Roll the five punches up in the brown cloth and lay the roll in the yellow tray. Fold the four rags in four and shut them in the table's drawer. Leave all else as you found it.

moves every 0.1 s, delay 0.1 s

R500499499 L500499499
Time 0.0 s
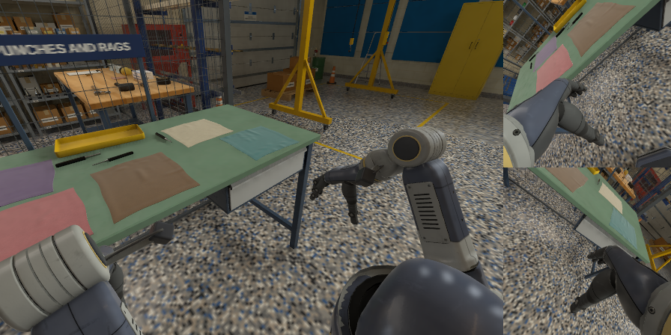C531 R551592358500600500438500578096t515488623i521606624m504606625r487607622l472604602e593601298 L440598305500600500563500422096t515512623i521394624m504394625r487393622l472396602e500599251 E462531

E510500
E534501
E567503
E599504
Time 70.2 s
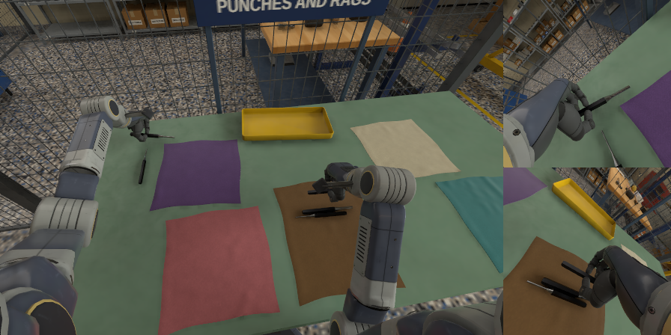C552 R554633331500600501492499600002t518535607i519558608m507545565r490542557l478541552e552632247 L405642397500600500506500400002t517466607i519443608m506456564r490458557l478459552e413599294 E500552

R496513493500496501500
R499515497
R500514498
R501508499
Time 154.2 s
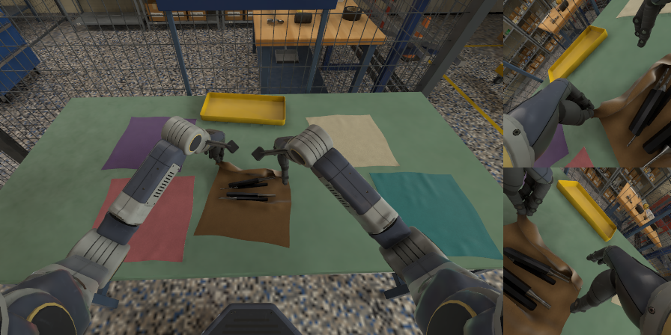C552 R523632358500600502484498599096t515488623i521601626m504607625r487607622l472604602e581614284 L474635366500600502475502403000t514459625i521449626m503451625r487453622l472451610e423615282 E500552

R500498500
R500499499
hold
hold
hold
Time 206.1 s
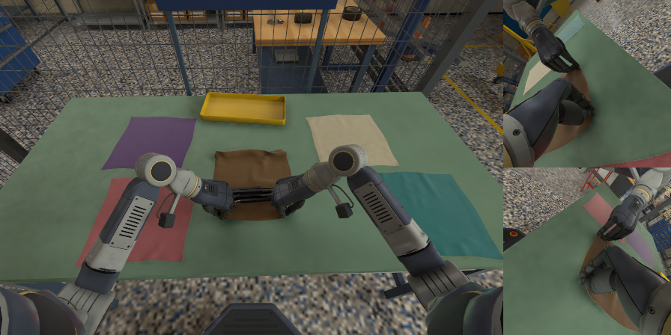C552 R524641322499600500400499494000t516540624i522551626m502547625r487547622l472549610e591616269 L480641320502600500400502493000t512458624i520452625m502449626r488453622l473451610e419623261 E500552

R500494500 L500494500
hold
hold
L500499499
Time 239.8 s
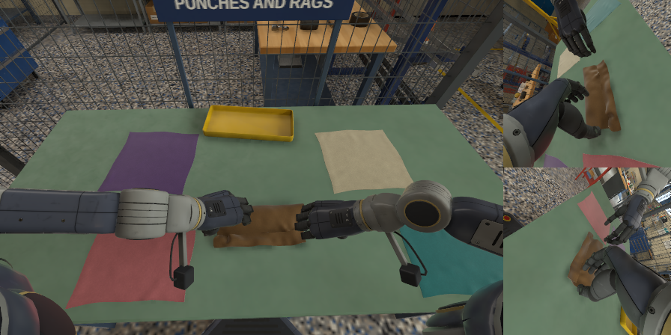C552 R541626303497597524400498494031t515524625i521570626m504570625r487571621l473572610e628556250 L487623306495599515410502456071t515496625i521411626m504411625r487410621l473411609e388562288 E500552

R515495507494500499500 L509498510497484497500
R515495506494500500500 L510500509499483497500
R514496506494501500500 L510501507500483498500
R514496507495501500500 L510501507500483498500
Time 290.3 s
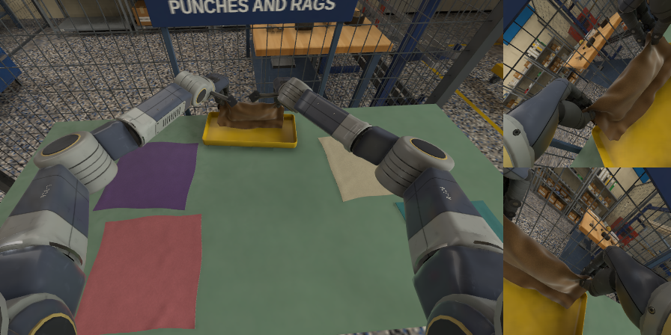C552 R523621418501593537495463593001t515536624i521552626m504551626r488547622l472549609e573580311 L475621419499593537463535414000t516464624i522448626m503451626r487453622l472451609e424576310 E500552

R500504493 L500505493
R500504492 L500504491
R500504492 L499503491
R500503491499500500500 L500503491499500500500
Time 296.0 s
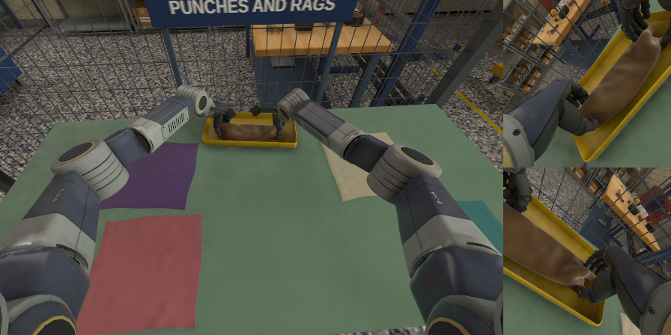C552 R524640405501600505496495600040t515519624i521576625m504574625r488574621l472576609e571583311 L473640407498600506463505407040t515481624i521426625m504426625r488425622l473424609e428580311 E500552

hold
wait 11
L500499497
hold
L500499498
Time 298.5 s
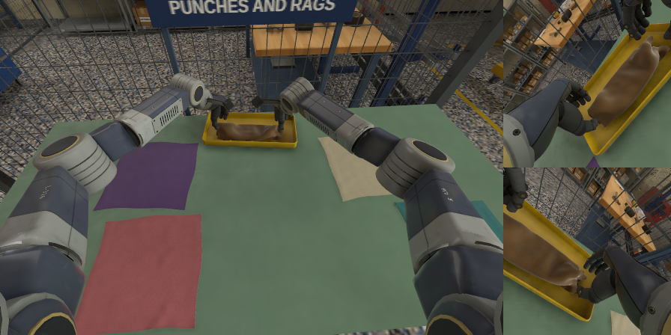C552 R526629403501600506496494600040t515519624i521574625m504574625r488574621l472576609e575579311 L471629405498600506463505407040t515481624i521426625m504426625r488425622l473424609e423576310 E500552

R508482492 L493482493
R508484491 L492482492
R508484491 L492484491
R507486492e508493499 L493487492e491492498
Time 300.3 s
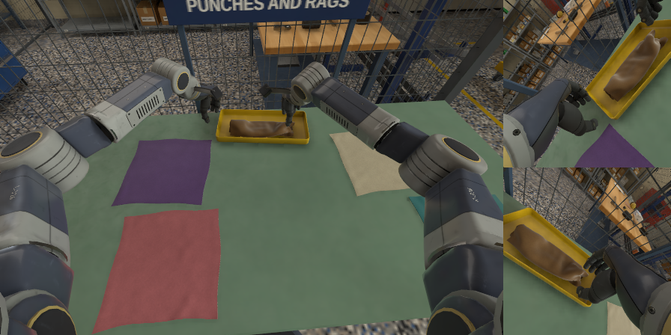C552 R530620399501600506495495600040t515519624i521574625m504574625r488574621l472576609e582576310 L466620401498600506463505407040t515481624i521426625m504426625r488425622l473424609e414571308 E500552

B478560499
B478561499
B478561498
B479559499
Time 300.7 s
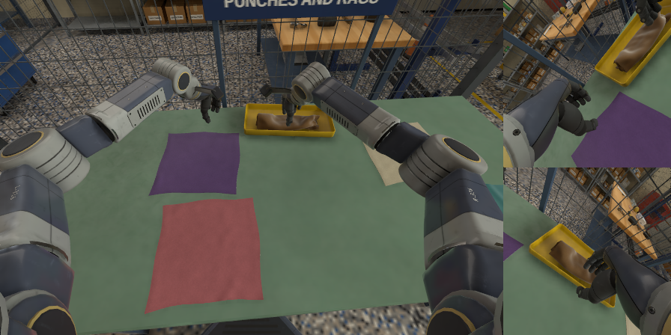C552 R530620399501600506496495600040t515519624i521574625m504574625r488574621l472576609e580576308 L467620401498600506463505407040t515481624i521426625m504426625r488425622l473424609e411571307 E500552

B480555499
B482549499
B485542499
B489533500
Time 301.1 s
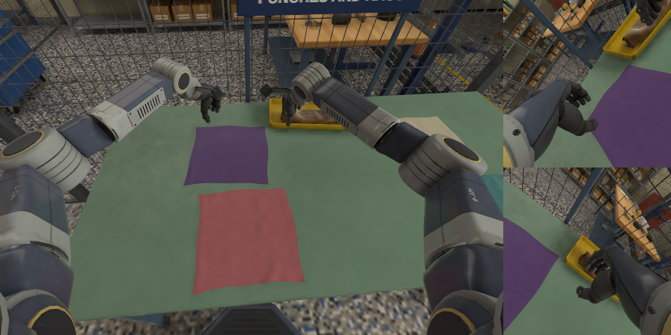C552 R531620399501600506496495600040t515519624i521574625m504574625r488574621l472576609e582576309 L467620401499600506463505407040t515481624i521426625m504426625r488425622l473424609e414571308 E500552

B492522500
L503500500 B496512500
hold
hold
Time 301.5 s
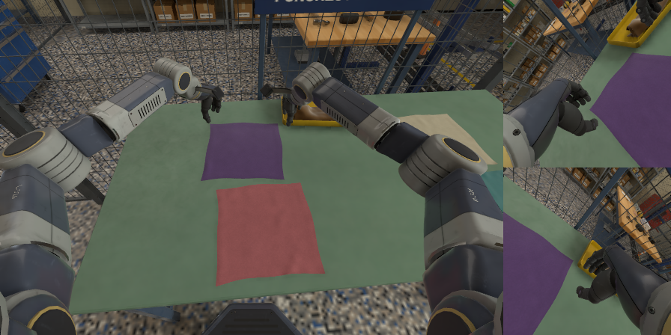C552 R531620399501600506496495600040t515519624i521574625m504574625r488574621l472576609e584576310 L468620401499600506463505407040t515481624i521426625m504426625r488425622l473424609e416571309 E500552

hold
hold
hold
hold
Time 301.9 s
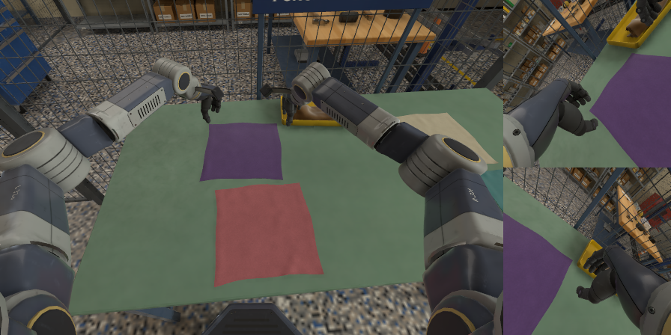C552 R530621399501600505496495600040t515519624i521574625m504574625r488574621l472576609e582576309 L467620401498600506463505407040t515481624i521426625m504426625r488425622l473424609e414571308 E500552

hold
hold
hold
hold
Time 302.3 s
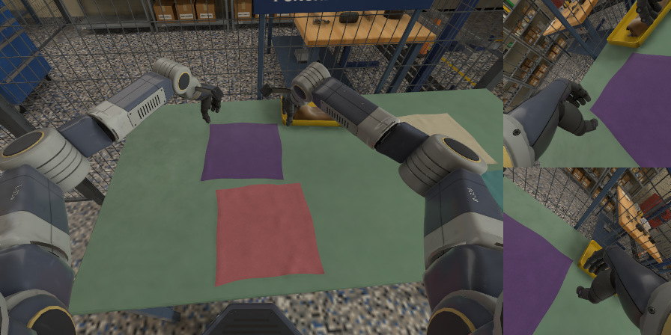C552 R530620399501600505496495600040t515519624i521574625m504574625r488574621l472576609e583576309 L467620401498600506463505407040t515481624i521426625m504426625r488425622l473424609e415571308 E500552

R495506492500499500500t500503500m500499500r500498500l500498500 L499507490500496499500t500496500i500501500r500503500l500502500
R490515485499498500500t501513498i500495500m500497499 L498515482499491499500t501488498i500505499m500502500
R487521481498497500500t500503500i500500501m500499500 L498520477498488499500t500496499i500502500m500501500r500502500
R486522480498497500500t501512497i500494499m500496499 L498522476498486499500t500489497i500506499m500504499
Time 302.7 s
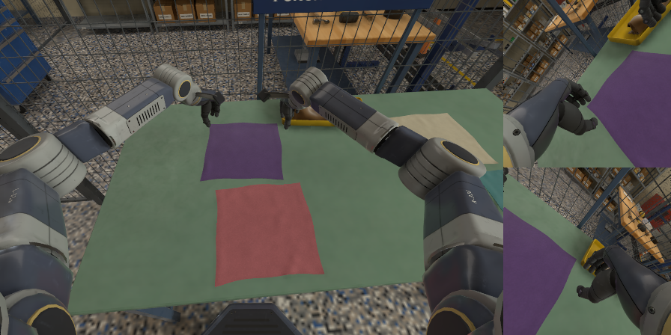C552 R527625395501600504493496600031t516526624i521572625m504572625r488572621l472575609e583579308 L466625396499600505472504404031t516474624i521429625m504427625r488428622l473425609e411574305 E500552

R487525480498497501500t499495501i501500500m500500501 L498526476498487499500t499505501i500499500m500501500
R489526482499497501500e499513495 L498527479498489499500e495512493
R493526489499498500500i500502501e497510497 L499526487499493499500i500497501
R497523495e495510498 L501524494
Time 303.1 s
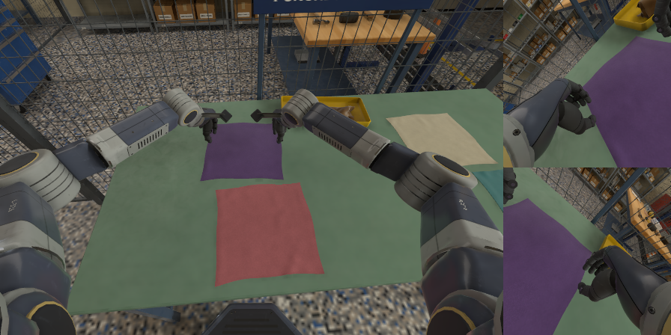C552 R522636388500600502489498599032t515524624i521571625m504571626r488572621l472574609e583585306 L465636387500600502490502401032t515476624i521429625m504429625r488428622l473426609e408580302 E500552

R499515498e496507499 L500515498
L500504499
hold
hold
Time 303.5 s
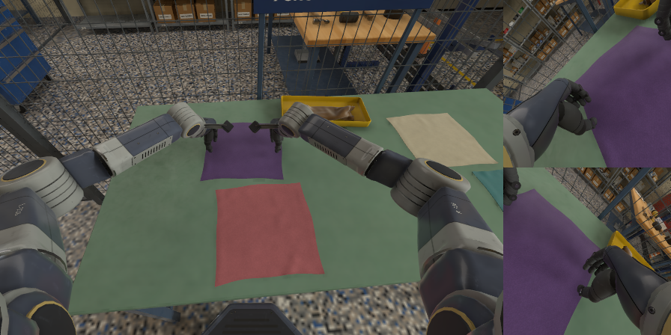C552 R521641387500600501489499599034t515522624i521572626m504572626r488572621l472574609e582587305 L466641387500600502490502400034t515478624i521428626m504429625r488428622l473426609e409582301 E500552

hold
hold
hold
R501499499
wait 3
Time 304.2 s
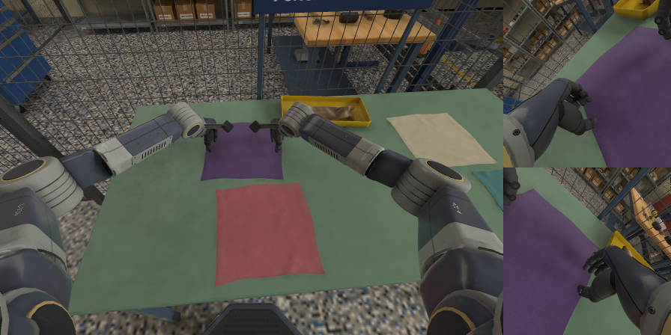C552 R522641387500600502489498599034t515522624i521572626m504572626r488572621l472574609e583587306 L466641387500600502490502400034t515478624i521428626m504429625r488428622l473426609e409582301 E500552

R500501499 L500502499
R500504499 L500504499
R500506499 L501505499
R500506499 L500506499
R500505498 L500506499
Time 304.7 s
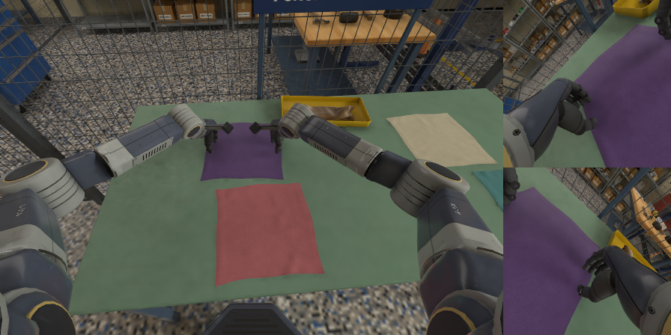C552 R522643387500600502489499599034t515522624i521572626m504572626r488572621l472574609e582588305 L466643387501600502490502400034t515478624i521428626m504429625r488428622l473426609e410583301 E500552

R500505498 L500504499
L500502499
hold
hold
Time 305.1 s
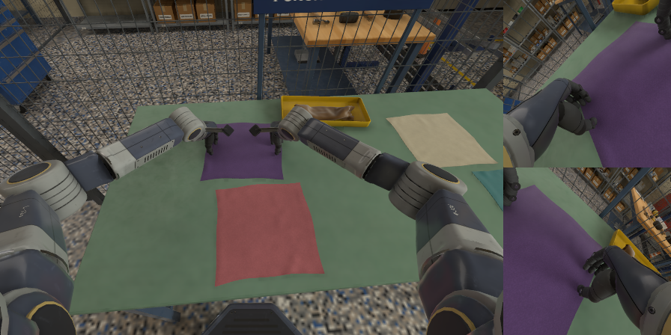C552 R522644388500600502489498599034t515523624i521572626m504572626r488572621l472574609e582588305 L465645387500600502490502400034t515477624i521428626m504429625r488428622l473426609e410584301 E500552

Rt501504500i500495500m500495500r500496500l500495500 Lt500496500i500505500m500503500r500504500l500504500
Rt501505500i500494500m500494500 Lt500495500m500504500r500505500l500505500
Ri500494500m500494500r500496500l500494500 Li500506500m500504500r500505500l500505500
Rt500504500i500494500m500494500r500496500l500495500 Lt500496500i500506500m500504500r500505500l500505500
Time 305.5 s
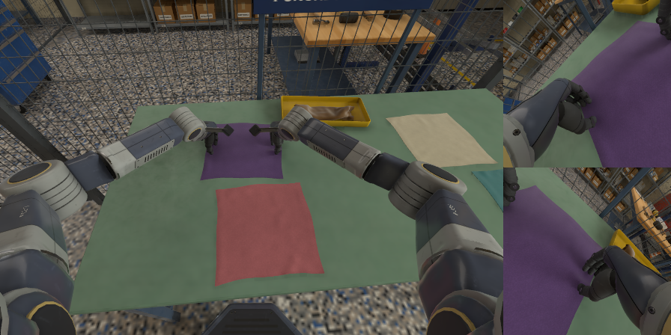C552 R522644388500600502489498599024t515527624i521565626m504566626r488568621l472569609e582588306 L466645387500600502490502400025t515473624i521434626m504433625r488433622l472431609e410583302 E500552

Rt500504500i500494500m500494500r500496500l500495500 Lt500496500i500506500m500504500r500505500l500505500
Rt500504500i500494500m500494500r500496500l501495500 Li500506499m500504500r500505500l500505500
Rt500505500i500494500m500494500r500496500l501495500 Lt500496500i500506499m500504500r500505500l500505500
Rt500505500i500494500m500494500r500496500l500495500 Lt500496500i500505500m500504500r500505500l500506500
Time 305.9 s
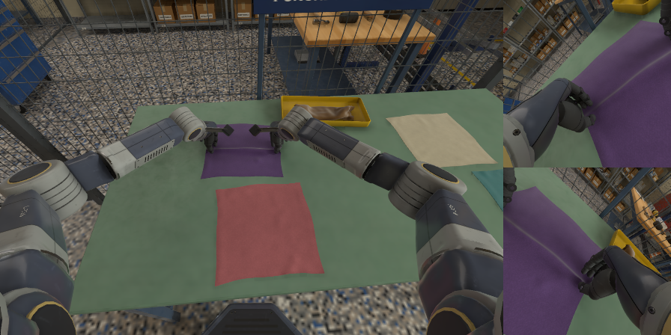C552 R522644388500600502489498599013t515531624i521558626m504559626r488563621l473562609e582588306 L466645387500600502490502400015t515469624i521441625m504437625r488439622l472437609e410583302 E500552

Rt500505500i500493500m500494500r500496500l500495500 Lt500496500m500504500r500505500l500506500
Rt500505500i500493500m500494500r500496500l500495500 Lt500496500i500504500m500504500r500505500l500506500
Rt500505500i500493499m500494500r500496500l500495500 Lt500496500i500505500m500504500r500505500l500506500
Rt500506500i500493498m500494499r500495500l500495500 Lt500495500i500505500m500504500r500505500l500506500
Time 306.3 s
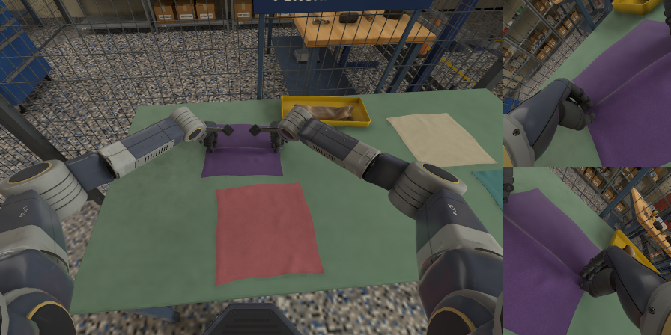C552 R522644388500600502489498599003t515534625i521552626m504553626r488558621l472557609e582588306 L466645387500600502490502400007t515466624i521445626m504442625r488445622l472444609e410584302 E500552

Rt500506499m500494499r500495500l500495500 Lt500495500i500506500m500504500r500505500l501506500
Rt500503499i500498499m500498499r500494500l500494500 Lt500495500i500507499m500505500r500505500l501505500
Rt501515495i499492497m501496498r500492500 Lt500494500m500505500r500505500
Rt502526490i498486494m501494497 L500501499t500494500m500505500
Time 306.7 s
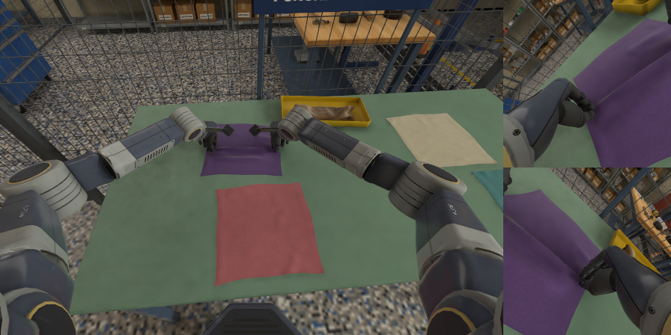C552 R522644388500600502489498599000t515536625i521550625m504549625r488551622l472550609e582588306 L466645387501600502490502400000t515462625i521451625m504446626r488451622l473450610e410584302 E500552

Rt504533484i498481491m501492495 Lt500493499i500502499m500505499
Rr500498500 Lt500491499m500506499
Lt501490497i499504499m500503499
Rm501492496 Lt503477491i499510496m500507496
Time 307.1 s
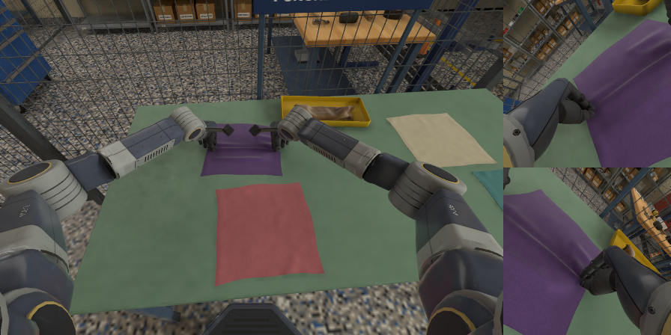C552 R521644388500600502489498599000t515537625i520550626m504548625r487547622l472549609e582588306 L466644387500600502490502401000t514461626i521452625m504448627r488453622l473451610e410583302 E500552

Lt504464484i498516492m501512494
Lt505463483i497518491m501513494
hold
hold
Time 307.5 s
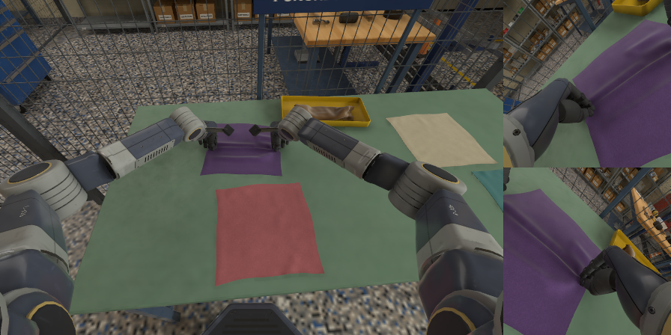C552 R521644388500600502489498599000t515537625i520550626m503548625r487547622l472549609e582588306 L466644387500600502490502401000t513456625i522452625m501448627r488453622l473451610e410583302 E500552

hold
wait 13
R501497499 L499497499
R501491499 L499492499
R501486499 L499486499t506467484
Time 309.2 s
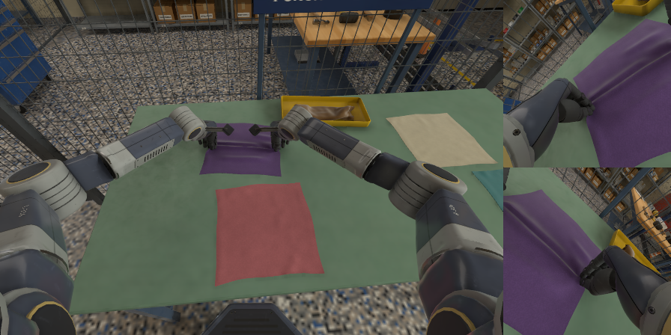C552 R522643387500600501489499599000t515537625i520550626m503548625r487547622l472549609e582588305 L466643387500600502490502400000t513455625i522451625m501447627r488453622l473451610e410583301 E500552

R501483499 L499482498
R502482498 L499482498
R502482499e502490503 L499483499e499489503
R501485499e501491503 L499485499
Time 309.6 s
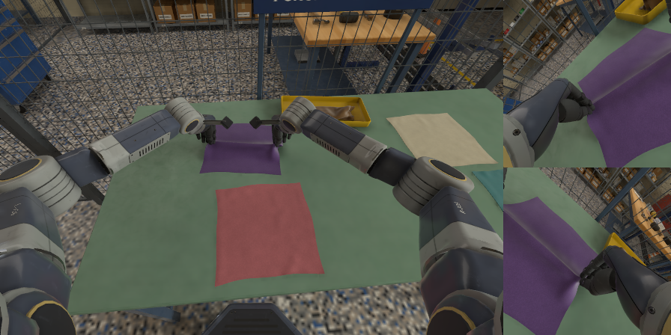C552 R522636387500600502489498599000t515537625i520550626m503548625r487547622l472549609e584585306 L465636387501600502490502400000t513453624i522451625m501447628r488453622l473451610e408579302 E500552

R500488499e501493502 L499488499
R501493499 L499492499
R501497499
hold
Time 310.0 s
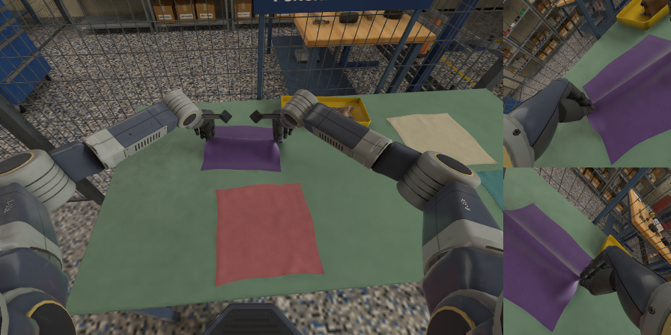C552 R522633387500600502489498599000t515537625i520550626m503548625r487547622l472549609e584583306 L465633387501600502490502400000t513453624i522451625m501447628r488453622l473451610e407578302 E500552

L500500499
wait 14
R500492498501500500500 L500492498
R500484496 L500484496501500501500
R501476495502500500500 L500476495502500501500
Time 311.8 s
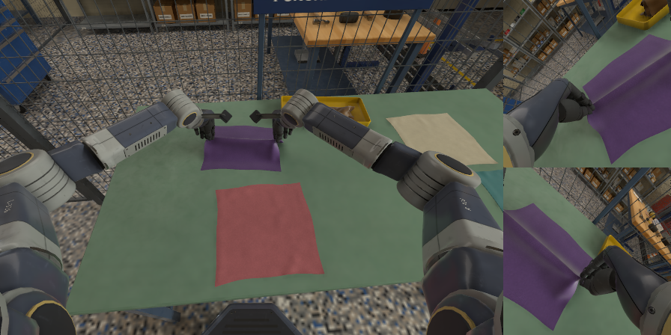C552 R522631387500600502489498599000t515537625i520550626m503548625r487547622l472549609e585582306 L465631386500600502490502400000t513453624i522451625m501447628r488453622l473451610e407576302 E500552

R501472494503500500500 L500472494503500500500
R503471493 L502471493e495487500
R504472492502500500500 L504472492502500500500e496486501
R509474490503500500500e513489496 L509474490503500500500e498489502
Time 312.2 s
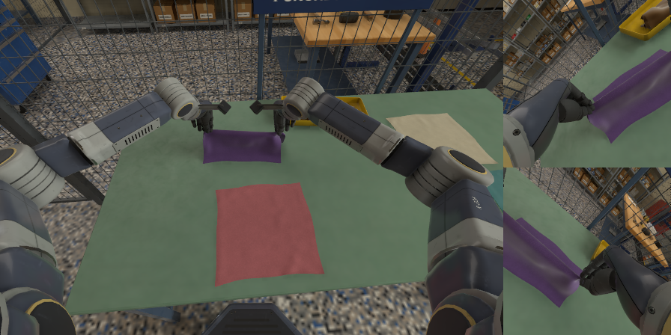C552 R523619385500600506489494599000t515537625i520550626m503548625r487547622l472549609e588578306 L466619384500600506490505401000t513453624i522451625m500447628r488453622l473451610e404571301 E500552

R515477487503500500500 L514477487504500500500e500492502
R519481485503500500500 L518481484503500500500e502493503
R521484484503500500500 L521484484503500500500
R522486484503500500500 L522486484503500500500
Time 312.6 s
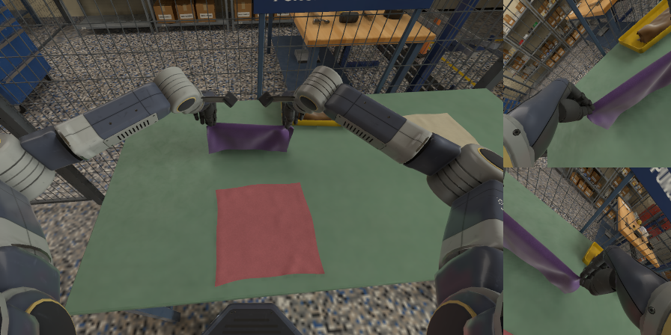C552 R529610380500599511489489599000t515537625i520550626m503548625r487547622l472549609e597576301 L472610379500599511490511401000t513453624i522451625m500447628r488453622l473451610e404568302 E500552

R521488484503500500500 L521487485503500500500
R518490487503500500500 L517489487503500500500
R514491490 L513491489
R507495494 L507495494501500500500
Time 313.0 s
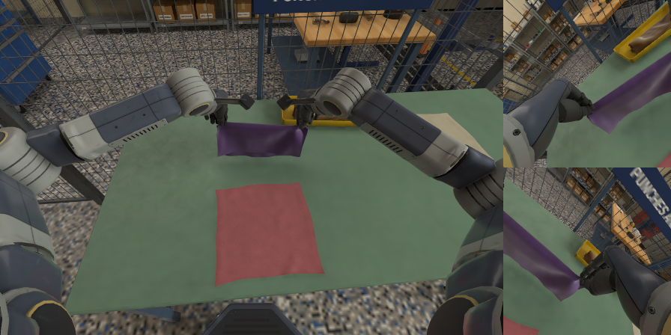C552 R537605374500599515489485598000t515537625i520550626m503548625r487547622l472549609e604577295 L480605374500599515490515402000t513453624i522451625m500447628r488453622l473451610e407567305 E500552

R502498497
hold
hold
hold
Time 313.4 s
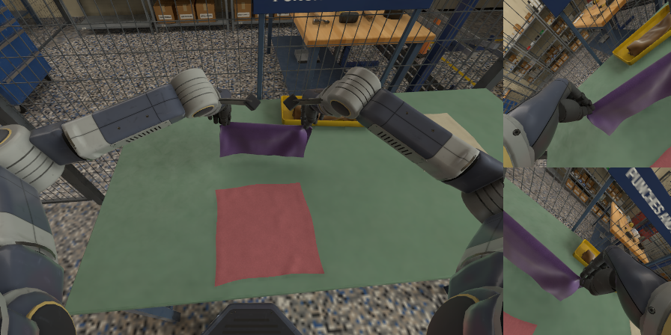C552 R539604373500599515489485598000t515537625i520550626m503548625r487547622l472549609e605576294 L482604373500599516490516402000t513453624i522451625m500447628r488453622l473451610e407567305 E500552

hold
hold
hold
Rt504532485
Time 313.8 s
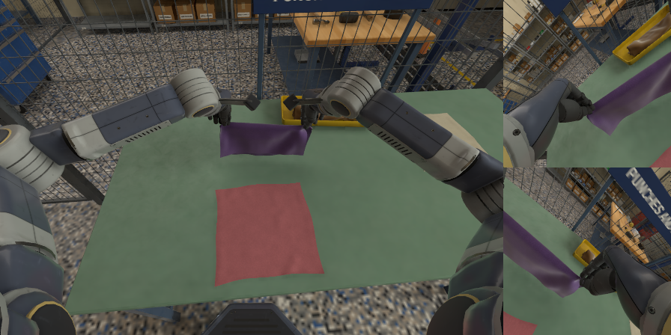C552 R539604373500599515489485598000t515537625i520550626m503548625r487547622l472549609e605576295 L482604373500599516490516402000t513453624i522451625m500447628r488453622l473451610e407567305 E500552

hold
hold
hold
hold
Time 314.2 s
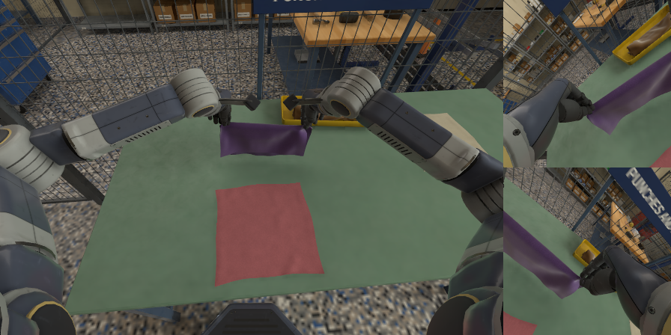C552 R539604373500599515489485598000t515537625i520550626m503548625r487547622l472549609e605576294 L482604373500599516490516402000t513453624i522451625m500447628r488453622l473451610e407567305 E500552

hold
hold
hold
hold
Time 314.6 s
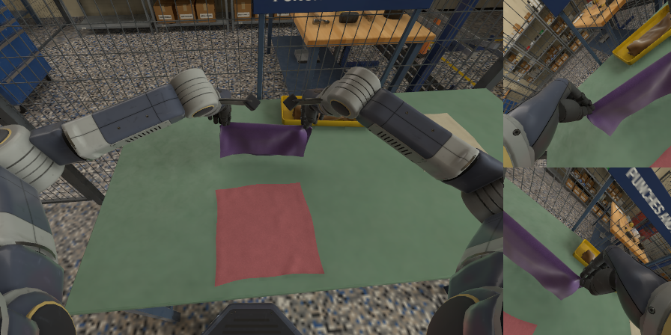C552 R539604373500599515489485598000t515537625i520550626m503548625r487547622l472549609e605576294 L482604373500599516490516402000t513453624i522451625m500447628r488453622l473451610e407567305 E500552

hold
B498497501
B494489502
R501499498501500500500 B488478504
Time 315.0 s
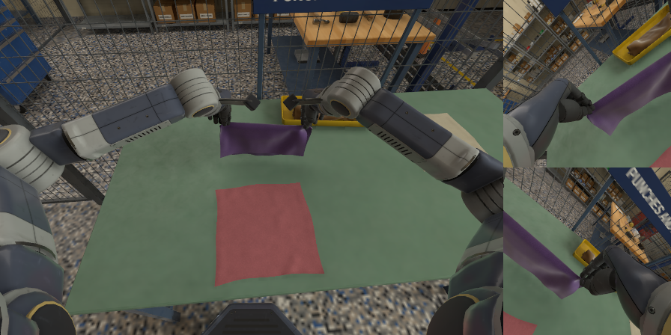C552 R539604373500599515489485598000t515537625i520550626m503548625r487547622l472549609e606576294 L482604373501599515490515402000t513453624i522451625m500447628r488453622l473451610e409567304 E500552

B482468506
B477459508
B473452509
L501499498 B471447510
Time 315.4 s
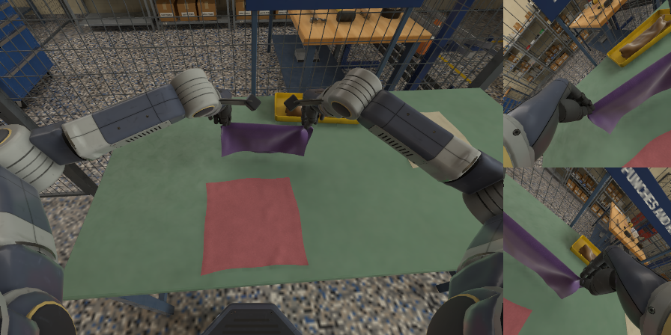C552 R539604373500599516489484598000t515537625i520550626m503548625r487547622l472549609e605577294 L482604372500599516490516402000t513453624i522451625m500447628r488453622l473451610e408567305 E500552

B469445511
B469444511
B469445511
B471447510
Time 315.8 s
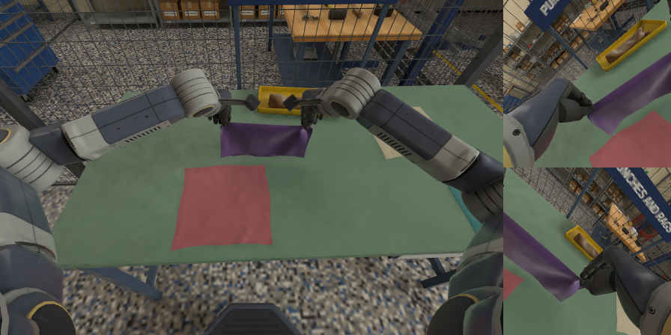C552 R539604373500599516489484598000t515537625i520550626m503548625r487547622l472549609e607577293 L482604373500599516490516402000t513453624i522451625m500447628r488453622l473451610e410567303 E500552

B473452509
B477459508
B482468507
B488477505
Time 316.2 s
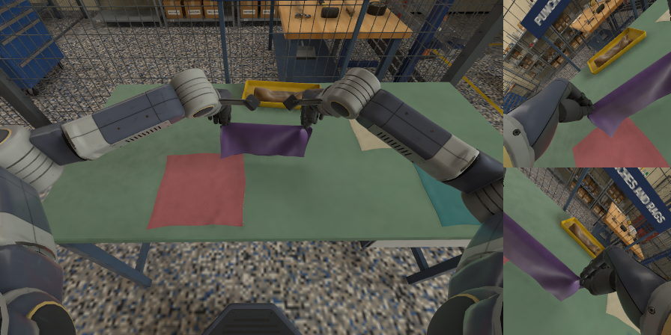C552 R538604374499599516489484598000t515537625i520550626m503548625r487547622l472549609e604577295 L481604373500599516490516402000t513453624i522451625m500447628r488453622l473451610e407567304 E500552

B493487502
hold
hold
hold
